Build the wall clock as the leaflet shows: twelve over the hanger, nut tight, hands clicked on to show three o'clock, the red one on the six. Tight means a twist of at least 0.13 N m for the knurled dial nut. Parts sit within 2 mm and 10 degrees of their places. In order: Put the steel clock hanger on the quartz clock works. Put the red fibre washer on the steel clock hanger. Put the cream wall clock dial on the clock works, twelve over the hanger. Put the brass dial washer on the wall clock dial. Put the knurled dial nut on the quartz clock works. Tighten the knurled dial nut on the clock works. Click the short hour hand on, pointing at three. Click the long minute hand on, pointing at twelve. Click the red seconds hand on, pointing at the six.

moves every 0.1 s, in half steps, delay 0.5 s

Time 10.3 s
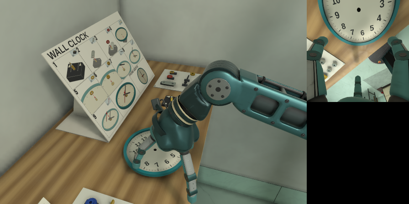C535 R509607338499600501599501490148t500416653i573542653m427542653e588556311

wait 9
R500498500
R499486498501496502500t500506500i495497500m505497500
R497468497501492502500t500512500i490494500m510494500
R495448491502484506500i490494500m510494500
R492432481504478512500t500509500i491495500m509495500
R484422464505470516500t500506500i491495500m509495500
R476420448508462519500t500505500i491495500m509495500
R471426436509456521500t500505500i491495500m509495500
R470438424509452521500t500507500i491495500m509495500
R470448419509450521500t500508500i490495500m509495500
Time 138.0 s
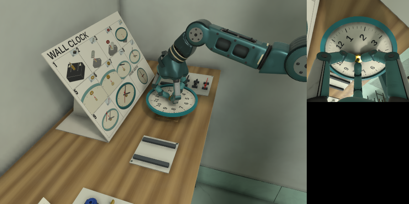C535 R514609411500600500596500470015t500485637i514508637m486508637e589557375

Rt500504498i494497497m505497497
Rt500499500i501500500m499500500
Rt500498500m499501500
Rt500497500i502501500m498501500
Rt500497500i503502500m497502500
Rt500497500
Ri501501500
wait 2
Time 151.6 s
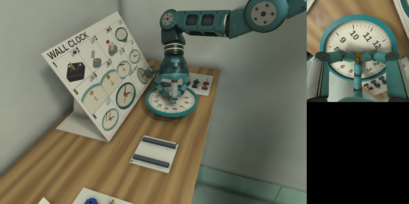C535 R514610411499600500498500600016t500483637i515508637m487507636e567534394

hold
hold
hold
Rt500495500i504502500m496502500
Rt500490500i508505499m491505500
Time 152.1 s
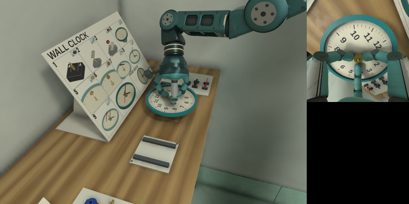C535 R514610411499600500498500600022t500480637i517510637m484509637e567534394

hold
hold
hold
hold
R502502499
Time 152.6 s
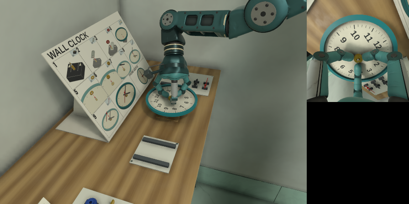C535 R514610411499600500498500600026t500478637i519511637m482510637e567534394

R501504497
R501506494
R501506497499498498500
hold
R500504500500500500500
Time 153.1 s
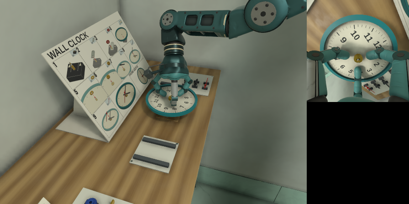C535 R514610411499600500498500600042t500470637i525515636m475515637e567534394

hold
R497506499
hold
Ri501500501
R500506500m499501502
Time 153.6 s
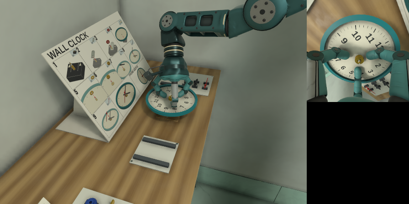C535 R514611411500600499497501600042t500470637i525515636m475515636e566533394

hold
hold
R500506500502500499500i501501502
R499506503503500498500
R499508503503500498500m499501503
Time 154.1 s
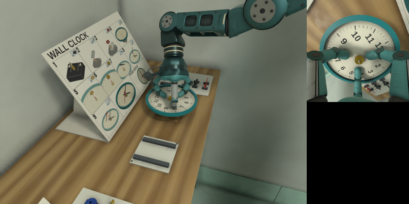C535 R514611411500600500498500600042t500470637i525514636m475515635e566533394

R500508504504500500500i502501502
hold
R502508503502500499500
Rm498501502
Ri503502501
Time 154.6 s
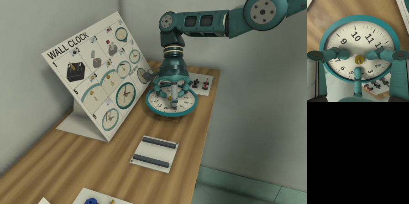C535 R514611411501600501498499600042t500470637i525514636m475515636e566533394

hold
R500508500500498500500m497502502
R500508500500496500500
R499508498500494500500i502501502
R500508496499494498500
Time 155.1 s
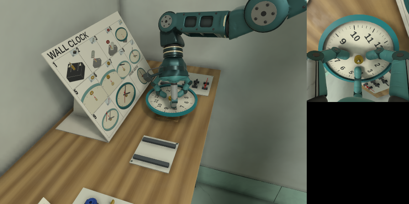C535 R514611411501600503497497600041t500471636i525514636m475514636e566534393

R500508496499494498500
R500508496499492498500t500499501
R500508496498490501500
R500508496498490501500t500498501
R500508496497492499500
hold
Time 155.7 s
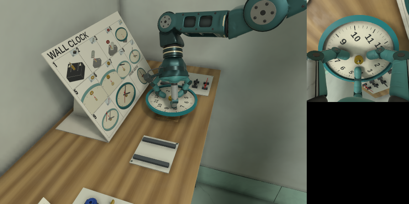C535 R514611411501600503494497600043t500471636i526515636m474515637e565533393

hold
Rt500499501i501501502m500500501
hold
hold
R501504497t500505501i495497501m505497500
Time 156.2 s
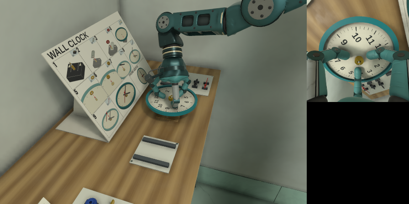C535 R514611410501600502487498599044t500471636i526515636m473516637e563529394

R502502499t500505500i495497500m510494500
R503500501497500502500
R504498502494500502500t500503499i495497499m505497499
R504498502t500503500i495497500m503498500
R502498503m501499500
Rt500503500
Rt500501498i496498497m504498497
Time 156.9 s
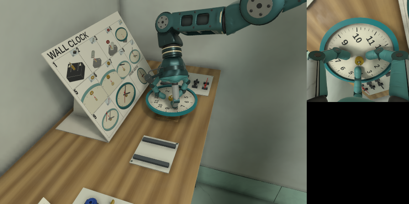C535 R513611410501600502486498599037t500474637i523513637m476514637e563530394

Rt500507495i488493491m512493491
Rt500511492i483490486m517490486
Rt500508495i488493491m512493491
Rt500496505i503502503m496502503
R499500498500504500500
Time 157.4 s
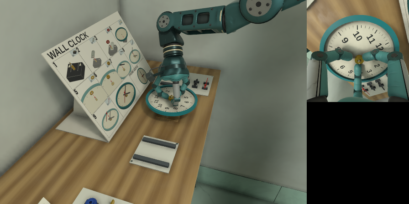C535 R514611411500600499486501599025t500478636i518510637m483510637e563529395

R499500498500526500500t500494506i504502503m495503503
R500502500500556500500t500498502
R503502501500586500500i501500500m499500500
R501500502500604500500t500501499i499500499
R502500499500614500500
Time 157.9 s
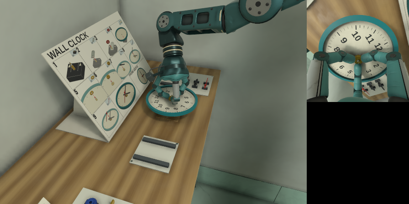C535 R514610411500600499487501599017t500483634i515509635m486508635e563529395

R502500499500616500500
R501500497500616500500
R499500498500616500500
R500500500500616500500
R500500500500608500500
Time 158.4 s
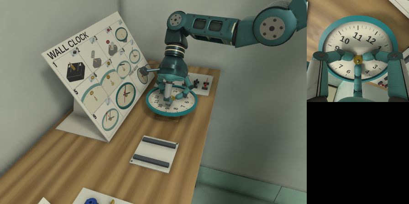C535 R514611411500600499550500587024t500480637i518510637m482510637e578547388

R497500499500570500500
R497500499500528500500
hold
hold
Rt500498500i502501500m499501500
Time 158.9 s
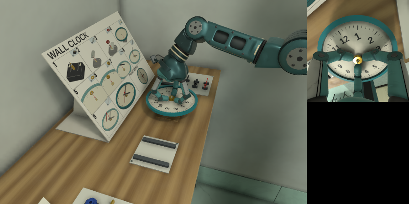C535 R514611411500600499599500510024t500480637i517510636m482510637e588556378

R502500499500498500500
R502500499500494500500
R502500499500484500500
R500500500500450500500
R500500500500414500500
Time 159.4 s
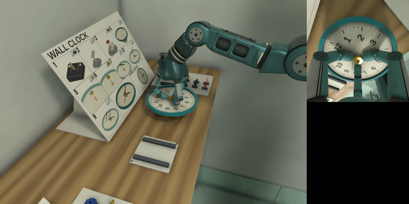C535 R514611411500600499598500479024t500480637i517510636m482510637e589557376

R499500503500396500500
R498500501498392501500
R498498501499390503500
R500498500499390503500
R500500500500390500500
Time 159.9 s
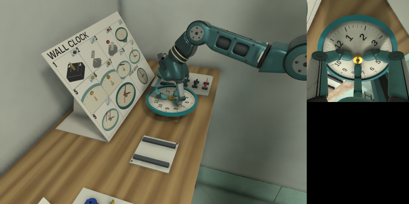C535 R514611411500600500600500504027t500478637i519511636m481511637e587556379

R500500500500394500500
R500498500500414500500
R500498500500436500500
R500500500500450500500
R500500500500452500500
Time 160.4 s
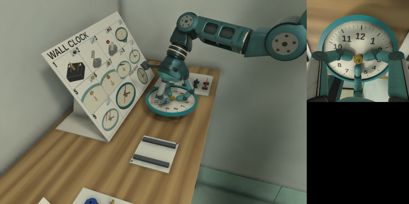C535 R514611411500600500553500585027t500478637i519511636m481511637e576544389

R500498500500462500500
R500498500500480500500
hold
hold
hold
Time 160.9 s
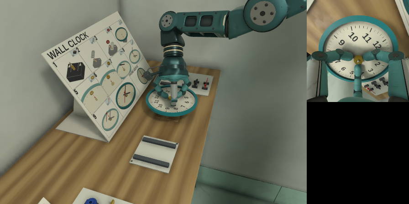C535 R514611411500600500490500599027t500478637i519511637m481511637e563529395

R502498499500502500500t500506500i496497500m505497500
R500498500
R501498502500504500500
R501498502500512500500t500504500i495497500m505497500
R502502499500536500500t500504500m500500499
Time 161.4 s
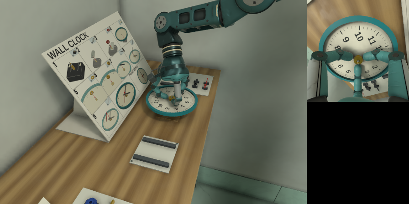C535 R514610411500600500477500597027t500478637i519511637m481511637e560524396

R500500500500562500500t500499499i499500499m501499499
R500502500500580500500t500501498i497498497m504498497
R500502500500596500500t500501497i496498496m506497496
R500502500500608500500t500503498m505497497
R502502499500614500500i496498498
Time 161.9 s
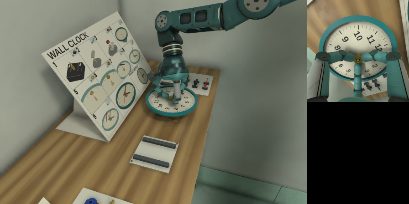C535 R514610411500600500484500599016t500484637i515508637m486508637e565531394

R502502499498616501500
R502502499498616501500m504497498
R502502499500616500500
R502502499502614499500
R500502500502604499500
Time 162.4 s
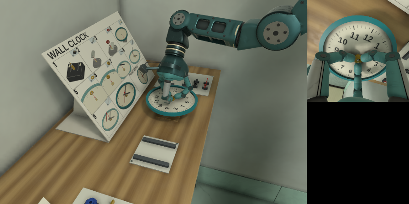C535 R514610411500600500560500580015t500484635i514508636m486508636e580549386

R500502500501566502500
hold
hold
Rt500502499
R500500500500496500500t500501500i498499499m502499499
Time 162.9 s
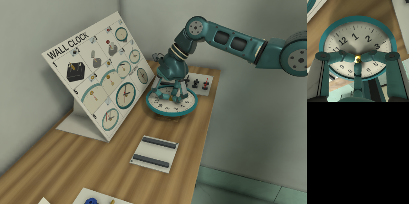C535 R514610411500600499600500491015t500484636i514508636m487508637e588557376

R500500500500486500500t500499500i500500501m500500501
R502500499499448498500i501501500m499501500
R503500501502410499500t500498500i502501500m498501500
R501500502500390500500t500498500
R498500501498386501500
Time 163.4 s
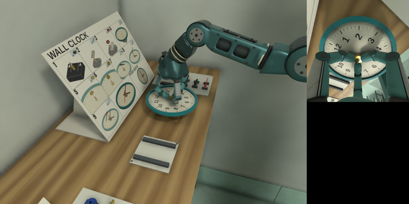C535 R514610411499600500596501472015t500484636i514508636m487508637e589557375

R498500501498386501500
R498500501499386503500m499501500
R498498501499386503500
R498498501501388502500
R500498500500402500500
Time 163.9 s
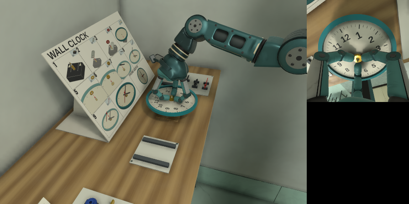C535 R514610411501600499589499545019t500482636i516509636m485509637e584553382

R500500500500418500500
R500500500500430500500
R500498500500452500500
R502498499
hold
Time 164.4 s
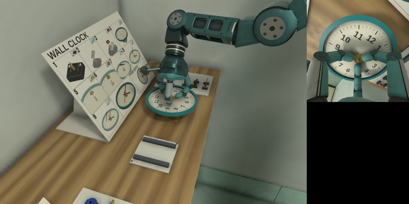C535 R514610411500600500512500599021t500481636i516509636m484509637e570538392

hold
R500500500500500500500t500501501i499499500m502499500
Rt500505501i496498500m505497500
hold
Rt500505500i499500500m505497500
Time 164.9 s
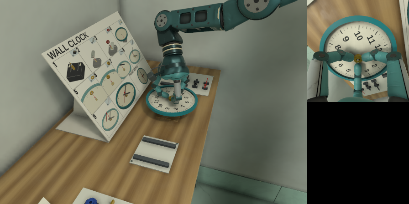C535 R514610411500600500478500597021t500481636i516509636m484509637e562528395

Rt500501499i498499499m503498498
Rt500503497i495497496m506497496
hold
hold
Ri494497497m506497496
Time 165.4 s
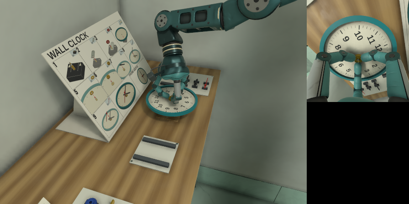C535 R514609411500600500478500597015t500485637i515508637m486508638e562527395

R500504500t500504497i493496496m507496495
hold
Rt500505497i492495495m508496494
Rm509495494
Rt500506496i491495494m509495493
Ri490494494m510495493
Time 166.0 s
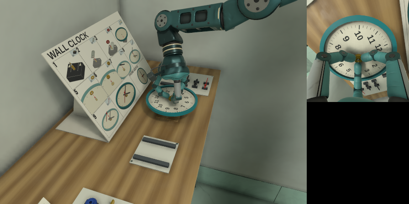C535 R514610411500600500478500597015t500485636i515509636m487508637e562527396

Rt500507496i489494493m511494492
hold
Rt500508495i488493492m512493491
hold
Rt500509494i487492490m514493489
hold
Ri485492489m515492488
R500504500500502500500t500510493i485491489m515492488
R500504500500520500500i484491488m516491487
R500504500499544498500
R502504499499560498500t500511492i483490487m517491486
R502504499500570500500t500512492m518490485
R502504499500578500500t500512491i482490486m519490484
R502504499500584500500t500513491i481489485
R500504500500584500500
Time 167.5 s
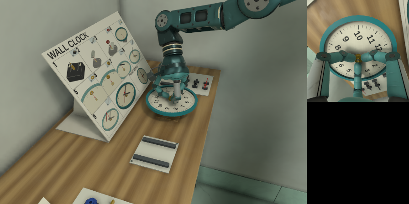C535 R514610411500600500487500599015t500485636i515509636m487508637e565532395

R500504500500584500500
R502504499500584500500
R502504499500584500500
R502504499500584500500m519490483
R502504499500584500500
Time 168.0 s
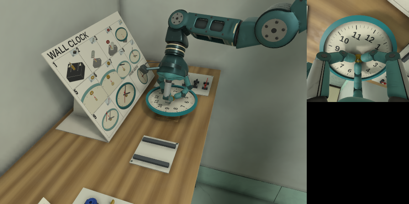C535 R514610411500600500550500586015t500485636i515509636m487508637e578547388

R502504499500584500500
R502504499499584498500
R502504499500576500500
R502504499500546500500
R502504499500518500500
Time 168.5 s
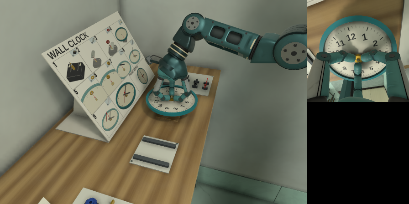C535 R514610411500600500593500537015t500485636i515509636m487508637e585554381

hold
hold
R500500500m520490483
hold
hold
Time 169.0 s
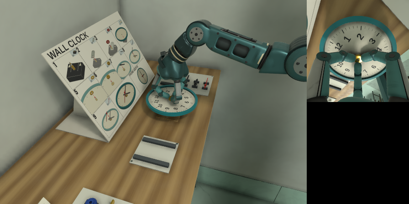C535 R514610411500600500596500473015t500485636i515509636m487508637e589557375

Rm520490483
Rt500510493i484491489m516492487
Rt500504497i493496496m507497495
Rt500499500i500500501m499500500
Ri501501500
Rt500498500i502501500m498501500
Rt500497500i503502500m497502500
Rt500497500i502501500m497502500
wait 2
Ri499500500
hold
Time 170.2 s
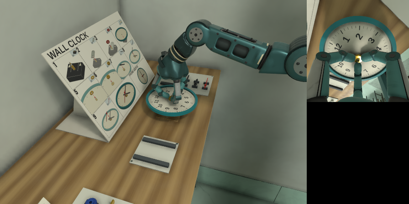C535 R514610411500600500596500472017t500484636i516509637m486508637e589557375

hold
R500500500500496500500
R503500501500486500500
R503500501500448500500
R502500499500410500500
R500500500500392500500
R499500503498388501500
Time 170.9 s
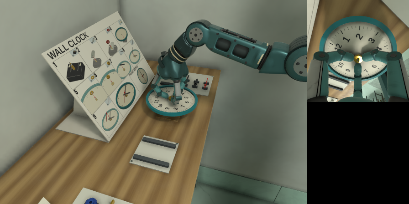C535 R514610411500600499596500473022t500481636i516510637m483510637e589557375

R499500503498386501500
R498498501499386503500
R500498500499386503500
R500498500500388500500
R500500500500404500500
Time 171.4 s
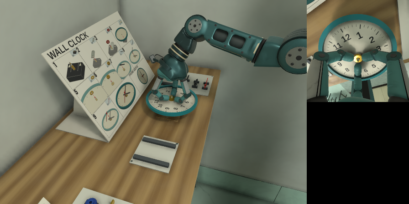C535 R514610411501600500589499545022t500481636i516509637m483510637e584553382

R499500498500420500500
R500500500500430500500
R500498500500452500500
hold
R502502499500496500500
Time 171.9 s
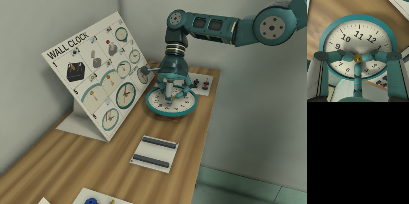C535 R514610411500600500512500599022t500481636i516509637m483510637e570538393

hold
hold
Rt500502500i498499500m502499499
Rt500505500i496497500m505497499
hold
